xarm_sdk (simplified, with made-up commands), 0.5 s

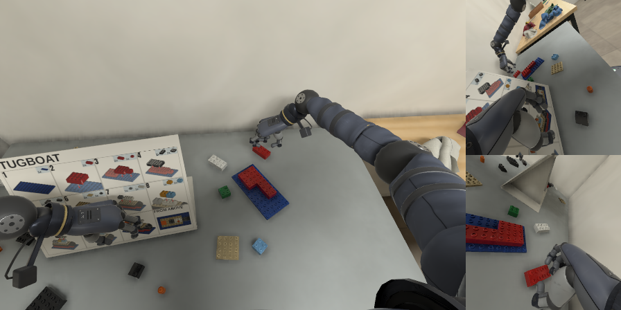R 615 -197 44, 0 0 -100, 13 99 0, 22, tips 17 21 106, 17 73 108, 6 43 75, -10 40 66, -22 39 59. L 329 243 113, 0 0 -100, -27 96 0, 43, tips 15 -17 124, 24 -75 125, 6 -76 126, -10 -40 66, -21 -39 60. Base. Camera 124 -10 666, 60 -8 -79, -13 -99 0
right.set_servo_cartesian([615.3, -196.5, 43.8, 179.8, -0.1, 172.5])
right.set_gripper_position(198)
right.move_thumb(17.0, 20.9, 106.5)
right.move_index(16.6, 73.0, 107.7)
right.move_middle(6.2, 43.4, 74.7)
right.move_ring(-9.7, 39.9, 66.1)
right.move_little(-21.7, 38.7, 59.2)
left.set_servo_cartesian([328.8, 242.6, 112.8, -179.9, 0.2, -164.6])
left.set_gripper_position(384)
left.move_thumb(15.0, -17.4, 124.0)
left.move_index(23.8, -75.5, 124.9)
left.move_middle(5.9, -76.1, 125.6)
left.move_ring(-10.0, -40.1, 66.0)
left.move_little(-21.2, -38.6, 59.6)
base.move(0.0, 0.0, 0.0)

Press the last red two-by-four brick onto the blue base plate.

right.set_servo_cartesian([613.5, -197.3, 33.9, 180.0, -0.1, 173.0])
right.set_gripper_position(199)
right.move_thumb(16.4, 20.7, 105.8)
right.move_index(16.3, 72.7, 107.2)
right.move_middle(6.5, 43.5, 74.6)
right.move_ring(-9.8, 39.7, 66.1)
right.move_little(-21.6, 38.6, 59.1)
left.set_servo_cartesian([328.6, 242.5, 112.8, -179.9, 0.2, -164.6])
left.set_gripper_position(383)
left.move_thumb(15.2, -17.1, 124.0)
left.move_ring(-10.1, -40.0, 66.0)
left.move_little(-20.9, -38.7, 59.7)
